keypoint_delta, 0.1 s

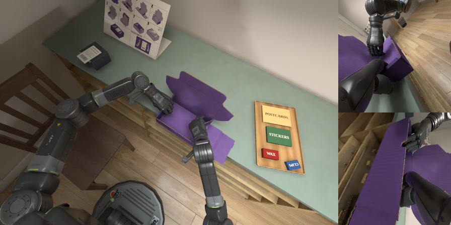R 201 776 266, 54 75 39, -55 -3 83, 0, tips 14 42 123, 22 55 125, 3 53 124, -12 66 121, -31 79 111. L 8 785 355, 15 99 4, -81 10 57, 5, tips 17 -42 123, 20 -62 124, 4 -63 124, -13 -63 121, -28 -68 109. Base. Camera 1602, 5 91 40, 100 -5 0

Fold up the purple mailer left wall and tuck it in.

R500508501499503497499503497t506519491i499494498m502489493r500500500l500500500 L497503492514495516506497522t501493498i501503499m500502499r500501499l500500500 B500500500
